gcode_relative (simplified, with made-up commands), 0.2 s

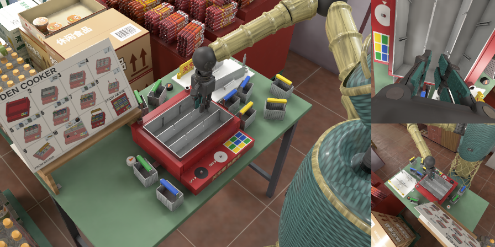R 671 -199 167, 1 0 -100, 99 -15 1, 18. Base. Camera 79 664 1233, 41 -52 -75, -79 -61 0

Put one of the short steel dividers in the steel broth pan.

G91 G1 X12.6 Y-55.7 Z-4.8 A-0.1 B0.3 C-1.3 S18.0
